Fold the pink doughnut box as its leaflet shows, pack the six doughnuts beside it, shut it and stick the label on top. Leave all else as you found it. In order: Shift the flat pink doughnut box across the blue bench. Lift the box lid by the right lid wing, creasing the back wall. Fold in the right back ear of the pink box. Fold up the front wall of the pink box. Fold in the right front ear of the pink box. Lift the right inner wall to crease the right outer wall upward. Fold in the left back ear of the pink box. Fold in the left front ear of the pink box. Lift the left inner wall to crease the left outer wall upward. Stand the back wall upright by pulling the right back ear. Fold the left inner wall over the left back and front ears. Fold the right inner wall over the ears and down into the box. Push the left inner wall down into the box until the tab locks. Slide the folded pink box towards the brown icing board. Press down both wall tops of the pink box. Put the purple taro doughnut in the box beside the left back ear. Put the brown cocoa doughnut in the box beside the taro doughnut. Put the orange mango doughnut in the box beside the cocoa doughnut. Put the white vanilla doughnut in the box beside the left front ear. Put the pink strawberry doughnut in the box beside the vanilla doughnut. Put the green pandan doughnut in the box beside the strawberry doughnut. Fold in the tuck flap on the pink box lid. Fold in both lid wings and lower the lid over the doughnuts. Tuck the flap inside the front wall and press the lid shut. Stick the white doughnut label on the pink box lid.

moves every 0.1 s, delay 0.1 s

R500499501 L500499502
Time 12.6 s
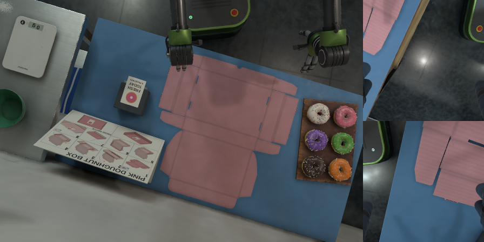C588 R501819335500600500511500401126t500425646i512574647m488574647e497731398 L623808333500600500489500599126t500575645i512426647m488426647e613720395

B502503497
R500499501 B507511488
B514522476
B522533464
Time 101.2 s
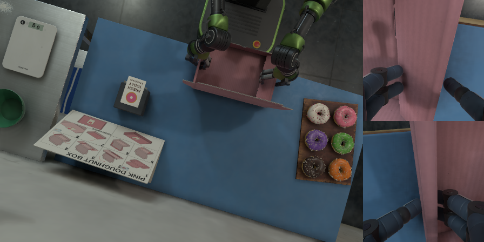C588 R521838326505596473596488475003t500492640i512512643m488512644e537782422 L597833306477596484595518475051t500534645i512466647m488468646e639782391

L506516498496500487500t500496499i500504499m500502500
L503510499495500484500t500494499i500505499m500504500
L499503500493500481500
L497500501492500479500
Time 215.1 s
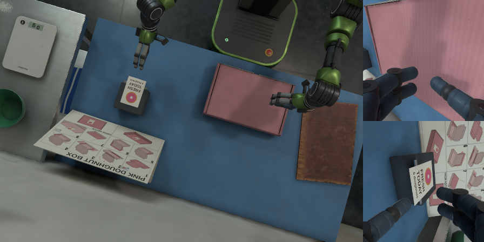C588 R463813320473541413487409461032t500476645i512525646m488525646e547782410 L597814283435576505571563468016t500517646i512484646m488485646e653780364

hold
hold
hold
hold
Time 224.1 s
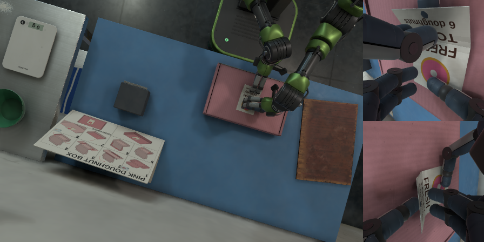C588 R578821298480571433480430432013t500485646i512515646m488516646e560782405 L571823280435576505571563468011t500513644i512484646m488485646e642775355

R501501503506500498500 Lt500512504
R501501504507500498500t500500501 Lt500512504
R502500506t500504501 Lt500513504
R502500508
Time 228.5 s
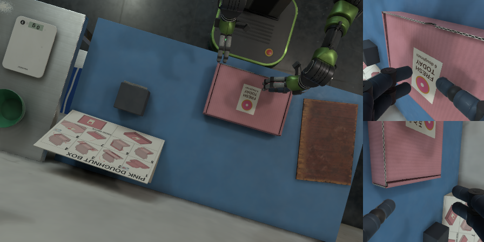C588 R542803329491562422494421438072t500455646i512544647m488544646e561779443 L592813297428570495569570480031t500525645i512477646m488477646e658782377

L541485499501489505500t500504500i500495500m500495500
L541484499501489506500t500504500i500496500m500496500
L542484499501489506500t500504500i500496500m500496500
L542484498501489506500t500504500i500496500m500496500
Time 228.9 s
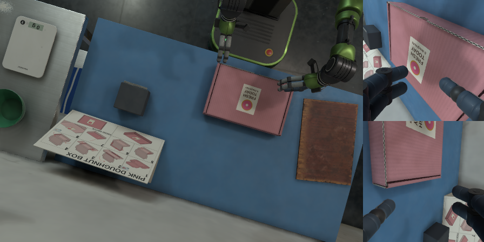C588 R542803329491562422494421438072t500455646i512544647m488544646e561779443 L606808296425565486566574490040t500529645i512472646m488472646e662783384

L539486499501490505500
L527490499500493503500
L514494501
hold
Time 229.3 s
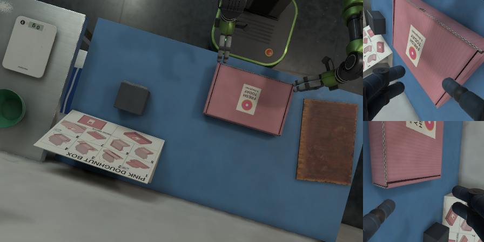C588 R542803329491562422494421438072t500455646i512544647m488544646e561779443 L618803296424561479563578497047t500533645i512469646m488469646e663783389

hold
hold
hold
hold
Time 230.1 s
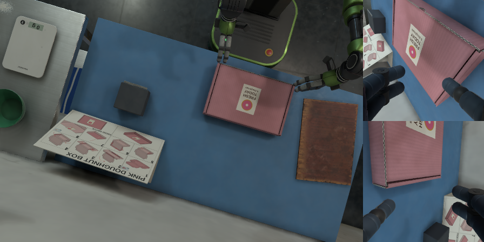C588 R542803329491562422494421438072t500455646i512544647m488544646e561779443 L618803296424561478563578497047t500533645i512469646m488468646e663783389

done
